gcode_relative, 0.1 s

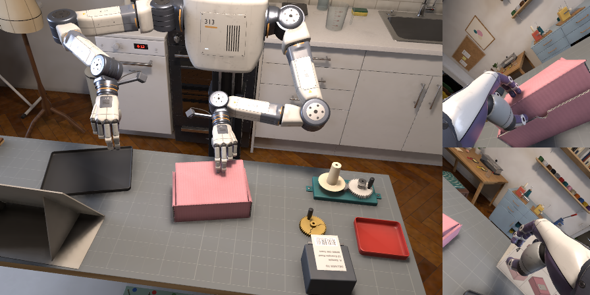R 570 -259 1103, 25 6 -97, 94 23 26, 30, tips 15 24 124, 24 69 126, 6 69 125, -10 40 66, -21 39 59. L 481 42 970, 45 11 -88, -86 -22 -47, 44, tips 15 -15 125, 24 -74 126, 7 -74 126, -10 -41 63, -21 -39 57. Base. Camera 1390 142 1802, -77 -8 -63, -13 99 2

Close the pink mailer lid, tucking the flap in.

T1 G91 G1 X0.0 Y0.0 Z0.0 A0.0 B0.0 C0.0 S30.1
T2 G91 G1 X-2.0 Y-0.7 Z-0.7 A-0.9 B2.9 C-0.5 S59.4
T2 M100 (index) -0.2 -1.0 -0.1
